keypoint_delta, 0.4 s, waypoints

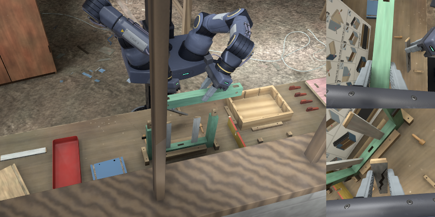R 36 956 938, 18 92 -36, -85 33 42, 27. L 156 796 844, -48 87 -13, -26 0 96, 32. Base. Camera 1143, 1 72 70, 100 -1 0

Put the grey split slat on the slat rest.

R468533486501517563555498553 L500499500509501470492500531 B500500500
